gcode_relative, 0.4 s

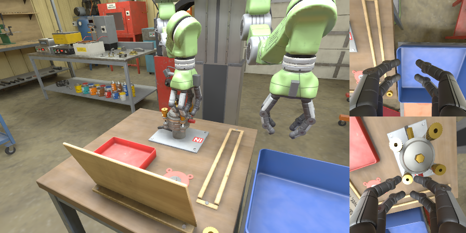R 451 56 957, 0 0 -100, -96 27 0, 25, tips 19 -20 146, 18 21 146, -18 12 144, -18 -13 144. L 482 336 980, 0 0 -100, 0 100 0, 32, tips 18 24 146, 18 -24 146, -18 -24 146, -18 24 146. Base. Camera 975 296 1251, -78 -42 -47, -45 89 -5

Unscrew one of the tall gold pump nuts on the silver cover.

T1 G91 G1 X9.8 Y-11.2 Z-0.5 A0.0 B0.0 C-50.7 S23.8
T1 M100 (thumb) 0.0 -1.1 -0.1
T1 M100 (middle) 0.0 3.2 0.3
T1 M100 (ring) 0.0 -2.7 1.7
